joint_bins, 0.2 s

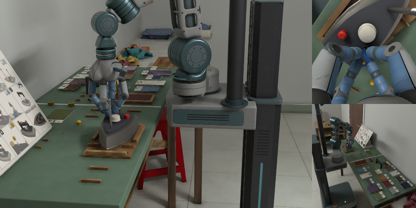R joints -80 51 -2 131 0 51 28, 328 294 92, 1 0 -100, 100 1 1, 15, tips 0 -17 157, 18 0 158, 0 17 157, -19 0 158. Torso joints 581. Base. Camera -12 1470 493, 15 -94 -31, -99 -15 -2

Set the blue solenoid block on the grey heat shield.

129 129 129 127 126 129 131 0 128 128 128 128 128 128 128 128 128 128 128 128 128 128 128 128
